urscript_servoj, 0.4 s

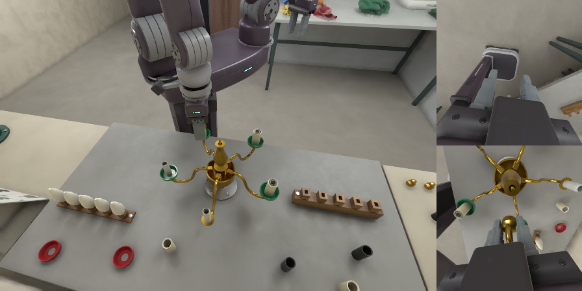R joints 4 -5 31 134 -3 21 -57, 268 -207 279, -1 -2 -100, 83 -55 0, 26. L joints 87 -19 37 124 0 38 0, 72 412 330, 0 0 -100, 100 -5 0, 42. Torso joints 830. Base. Camera 612 -390 670, -53 37 -76, 60 80 -3
servoj([0.0663, -0.0917, 0.5345, 2.3404, -0.0599, 0.3723, -0.9968]) # right
rq_move(185) # right
servoj([1.5135, -0.3261, 0.6449, 2.1704, -0.0043, 0.6545, 0.0073]) # left
rq_move(140) # left
set_torso([0.830])
set_base([0.000, 0.000, 0.0000])

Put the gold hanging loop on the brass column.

servoj([-0.1120, 0.0235, 0.4757, 2.1693, -0.0039, 0.4819, -0.9059]) # right
rq_move(255) # right
servoj([1.5149, -0.3257, 0.6445, 2.1701, -0.0035, 0.6560, 0.0053]) # left
set_base([0.000, 0.000, 0.0005])
